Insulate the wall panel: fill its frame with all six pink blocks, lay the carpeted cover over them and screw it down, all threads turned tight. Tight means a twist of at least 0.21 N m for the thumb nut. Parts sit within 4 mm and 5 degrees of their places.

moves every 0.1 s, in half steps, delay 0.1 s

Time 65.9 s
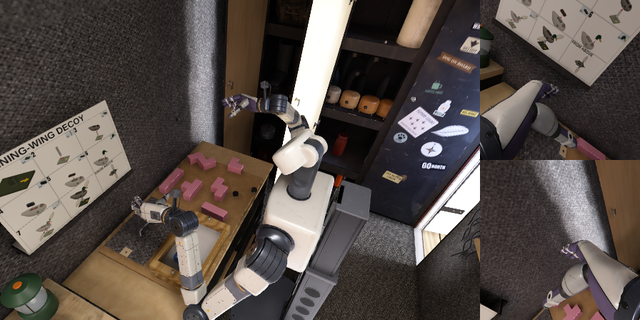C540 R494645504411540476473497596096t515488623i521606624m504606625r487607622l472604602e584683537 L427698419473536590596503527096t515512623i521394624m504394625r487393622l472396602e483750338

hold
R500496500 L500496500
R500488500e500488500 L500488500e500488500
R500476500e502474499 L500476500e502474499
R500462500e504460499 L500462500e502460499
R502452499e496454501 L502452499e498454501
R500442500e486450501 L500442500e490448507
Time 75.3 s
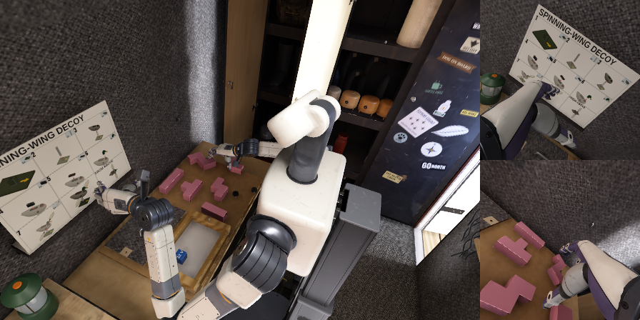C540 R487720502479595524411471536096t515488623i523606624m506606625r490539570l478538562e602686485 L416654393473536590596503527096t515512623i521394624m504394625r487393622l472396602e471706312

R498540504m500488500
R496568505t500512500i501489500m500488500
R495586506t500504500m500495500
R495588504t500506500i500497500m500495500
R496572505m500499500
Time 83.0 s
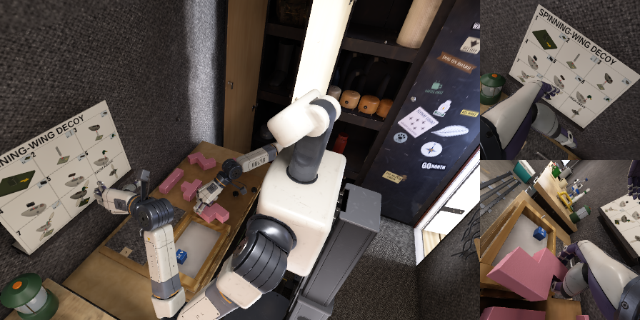C540 R472735436467594499442479421036t515519624i523571625m506571625r490542556l478542551e572681498 L416654393473536589596503528096t515512623i521394624m504394625r487393622l472396602e471706312

R474526427500464500500
R483540455499470498500
R493544480499480498500
R498538494t502517497r500501500
R502524499
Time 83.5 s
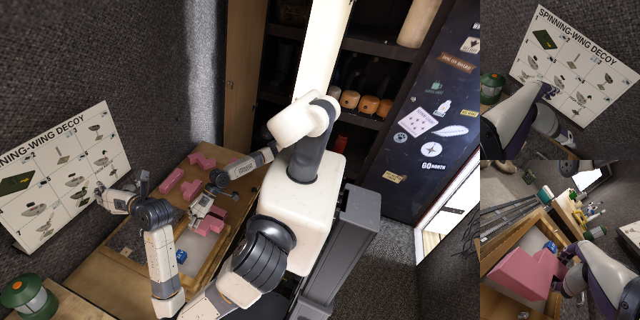C540 R468742422469595491463479409036t515519624i523571625m506571625r490542556l478542551e557688494 L416654393473536589596503528096t515512623i521394624m504394625r487393622l472396602e471706312

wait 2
R500500500
hold
R500502500501498502500
R498504497507498502500
R495508496511498501500
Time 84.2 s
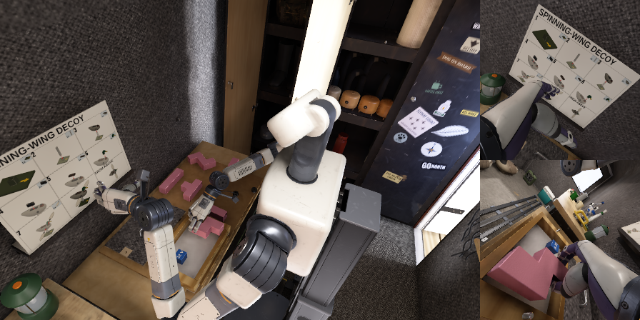C540 R468744422469594491464479409036t516520624i523571625m506571625r490543556l478542551e557689493 L416654393473536590596503527096t515512623i521394624m504394625r487393622l472396602e471706312

R495510496510498503500
R497512500
R501512502
R503512500
R503512500
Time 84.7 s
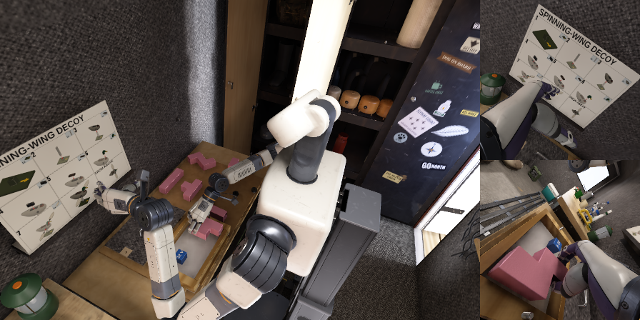C540 R467747422467594495465483408036t516520624i523571625m506571625r490543556l478542551e555690492 L416654393473536589596503527096t515512623i521394624m504394625r487393622l472396602e471706312

R503512500
R503512500
R503512500
R501512502
R501512502
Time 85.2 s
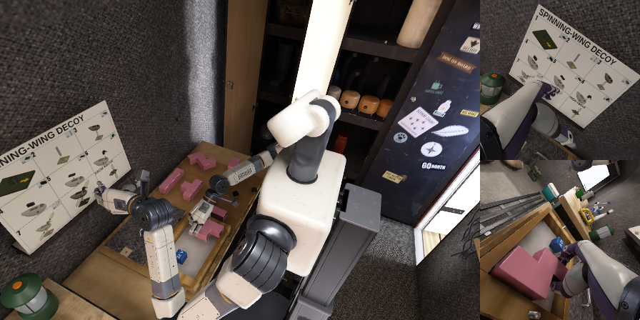C540 R468750422467594495465483408036t516520624i523571625m506571625r490543556l478542551e556691492 L416654393473536590596503527096t515512623i521394624m504394625r487393622l472396602e471706312

R500512500
R500512500
R500512500
R500512500
R500512500
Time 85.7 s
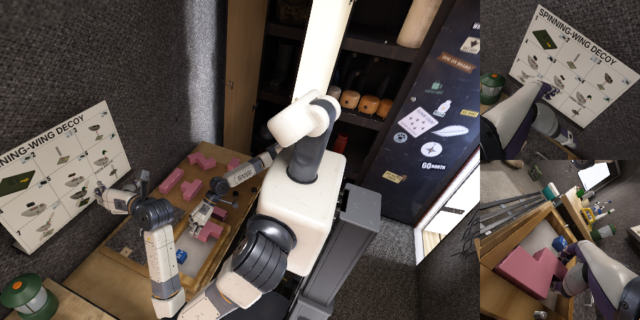C540 R468753422467594495465483408036t516520624i523571625m506571625r490543556l478542551e556691491 L416654393473536590596503527096t515512623i521394624m504394625r487393622l472396602e471706312

R500512500
R500512500
R500512500
R500508500
Rt500516497i500492499
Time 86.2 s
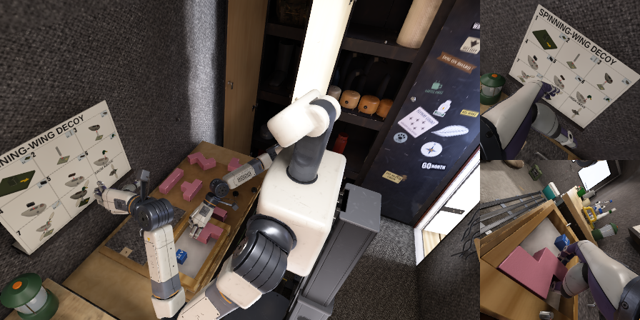C540 R468756422467594495465483408036t516520624i523571625m506571625r490543556l478542551e556692490 L416654393473536590596503527096t515512623i521394624m504394625r487393622l472396602e471706312

hold
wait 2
Rt500509498i499496499m500496499
R500498500t500501500i500499500m500499500
Rt500498500i500502500m500502500
R500494500t500496500i500504500m500504500
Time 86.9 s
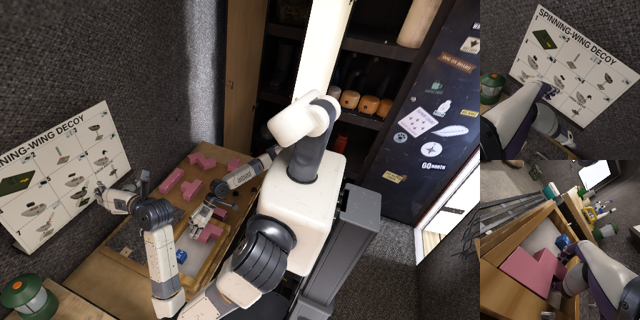C540 R468756422467594495465483408038t515519624i524571625m506571625r490543556l478542551e556692490 L416654393473536590596503527096t515512623i521394624m504394625r487393622l472396602e471706312

R500478500t500492500i500511500m500510500r500499502l500499501
R498458504500504500500t500487500i500516500m500515500r500498503l500499504
R491444515499516498500t500491500i500512500r500497504l500499503
R482442529498530497500m500506500r500499506l501499505
R471460545496538498500r500500504l500500503
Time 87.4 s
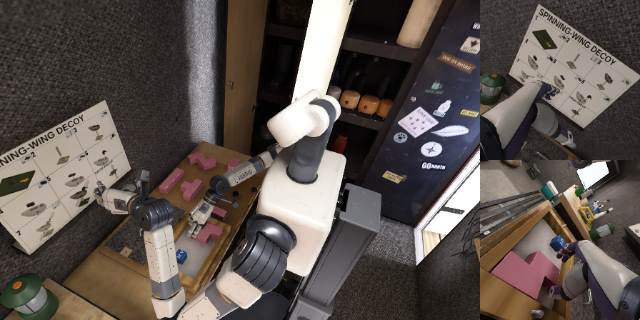C540 R467749423467594496462483409065t515506624i524587626m506586625r490541559l478541554e557691492 L416654393473536590596503527096t515512623i521394624m504394625r487393622l472396602e471706312

R462480559496540498500r500500502l500500503
R458496567496540501500r500500502
R455500570496540501500
R457502569494540502500r500500502l501500501
R457500569492540503500r500500502
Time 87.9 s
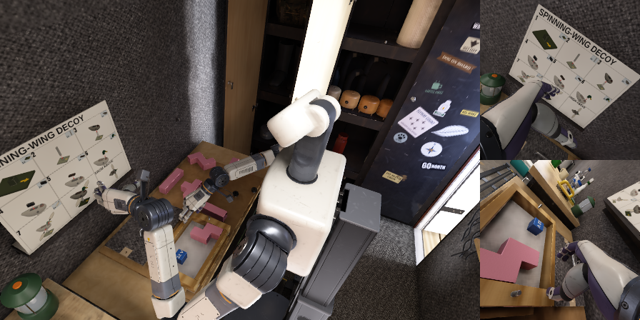C540 R459744437468595503435481427067t515505624i524588626m506588626r490541564l478540558e560691491 L416654393473536590596503527096t515512623i521394624m504394625r487393622l472396602e471706312

R457500569494540505500
R457498569492540506500l500499501
R457500569492540506500
R457500569491540505500
R457500569494540505500
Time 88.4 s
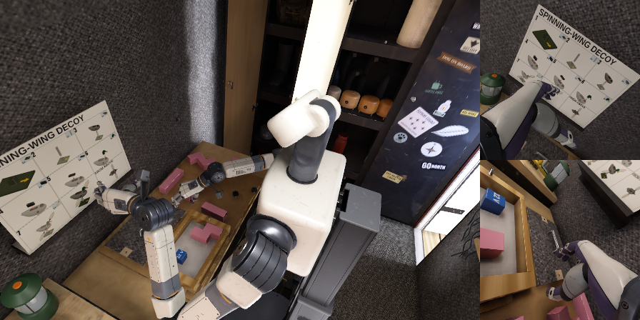C540 R448744454467594508415474454067t515505624i524588626m506588626r490541566l479539559e562696487 L416654393473536589596503527096t515512623i521394624m504394625r487393622l472396602e471706312

R458500567494538505500
R458502567494540505500
R457500569494540505500
R456500567495540504500
R456500567495540504500
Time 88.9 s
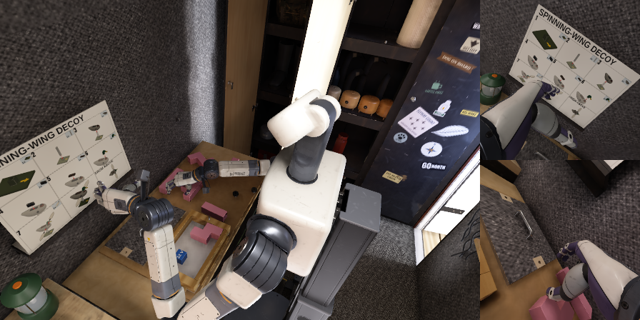C540 R438744471467594512406469486067t515505624i524588626m506588626r490541566l478539559e558703479 L416654393473536589596503528096t515512623i521394624m504394625r487393622l472396602e471706312

R456500567497540502500
R456500567500540503500
R454500568502540503500
R457504566504540502500
R463506556506534501500
